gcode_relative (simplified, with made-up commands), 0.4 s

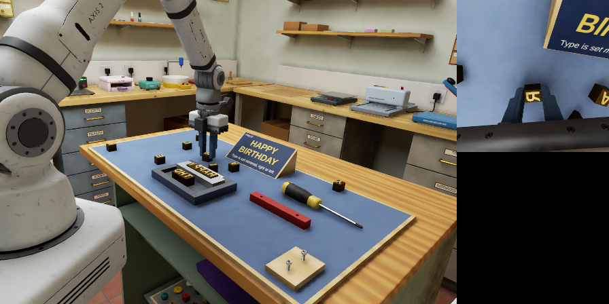R 589 -90 34, 0 0 -100, -27 -96 0, 25. Base. Camera -251 -420 360, 90 28 -33, 32 -95 5

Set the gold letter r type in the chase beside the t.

G91 G1 X-12.2 Y-3.0 Z28.6 A-0.1 B-0.2 C-4.3 S19.0
